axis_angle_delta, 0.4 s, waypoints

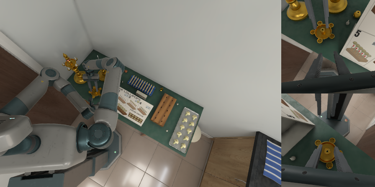R 507 -63 70, -50 0 -87, 1 100 0, 41. L 370 -88 86, 50 4 -87, 8 -100 0, 39. Base. Camera 51 -370 1227, 33 -10 -94, -6 -99 9

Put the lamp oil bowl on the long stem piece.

right position: 0.1 0.0 -4.5; rotation: 1.00 -0.05 -0.04 0.4
left position: 0.0 0.0 0.0
base: 0.0 0.0 0.0
